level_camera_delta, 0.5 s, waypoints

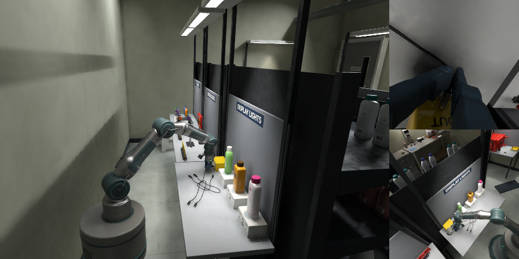R 104 755 1565, -4 95 32, -23 -32 92, 4. Base. Camera 776, 0 29 96, 100 -2 0

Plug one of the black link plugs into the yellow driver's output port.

R513495502501501500496 B500500500
